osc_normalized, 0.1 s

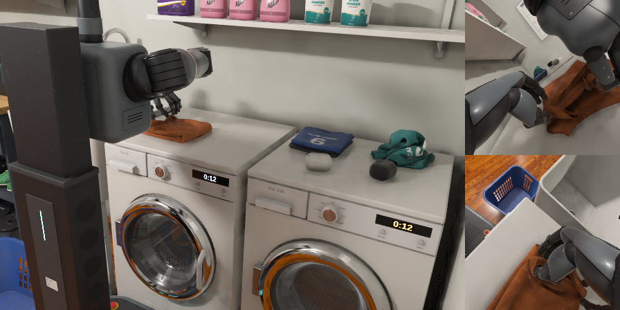R 483 181 50, 0 -52 -86, -1 86 -52, 27, tips 17 25 124, 25 69 125, 6 69 124, -15 69 121. L 625 183 55, 2 -51 -86, -1 86 -51, 26, tips 17 -26 124, 25 -68 125, 6 -68 124, -15 -69 121. Base. Camera -765 -880 547, 82 44 -36, 49 -87 3

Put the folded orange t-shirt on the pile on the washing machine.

[-0.001, 0.028, 0.047, 0.040, -0.002, -0.007, 0.31, 0.000, -0.006, 0.000, 0.001, 0.007, 0.000, 0.000, 0.008, 0.000, -0.001, 0.008, 0.000, -0.001, 0.027, 0.048, 0.037, 0.004, -0.001, 0.35, 0.000, 0.009, 0.000, 0.001, -0.006, 0.000, 0.000, -0.006, 0.000, -0.001, -0.006, 0.000, 0.000, 0.000, 0.000]
